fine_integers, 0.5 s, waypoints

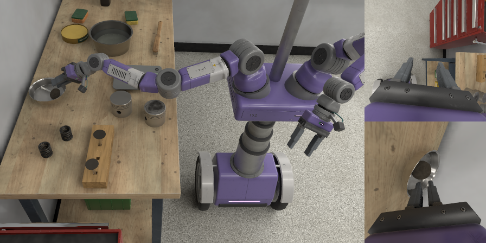R 12 -943 69, -2 -84 -54, 51 -48 72, 18. L 433 -44 182, 41 -41 -82, -18 -91 37, 60. Camera 1114 -528 1064, -67 8 -74, 4 100 7
1201,-94328,6881,20903,5573,-3259,1768,43339,-4387,18239,26553,-1301,6289,6025

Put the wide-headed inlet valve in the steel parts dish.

1220,-89818,13132,20911,5595,-3296,6294,43351,-4433,18251,26554,-1300,6283,6025
